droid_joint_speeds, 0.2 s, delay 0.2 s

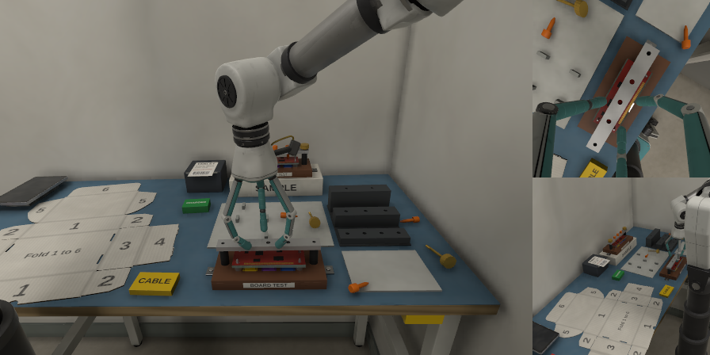R joints 58 90 -93 128 -119 62 42, 267 -367 88, 7 -4 -100, -100 -7 -7, 53, tips 0 -33 200, 29 17 199, -28 17 199. Torso joints 529. Base. Camera -218 -435 435, 91 11 -41, 10 -99 -4

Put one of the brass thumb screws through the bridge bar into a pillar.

[0.05, 0.16, 0.10, -0.21, 0.17, -0.31, -0.43, 0.75, 0.000, 0.006, 0.000, -0.005, -0.005, 0.000, 0.010, -0.004, 0.000, 0.000, 0.000, 0.000, 0.00]
